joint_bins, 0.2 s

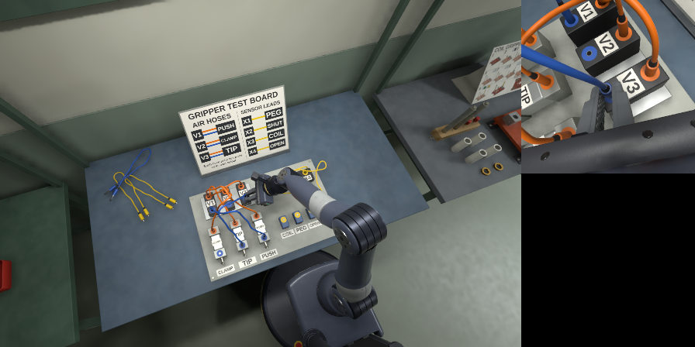R joints -10 34 95 56 46 -104, 512 213 92, 18 64 -75, 97 -26 1, 12. Torso joints 438. Base. Camera 209 301 1086, 35 -16 -92, -34 -94 3

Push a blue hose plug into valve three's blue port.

128 130 128 130 127 125 1 128 128 128 128
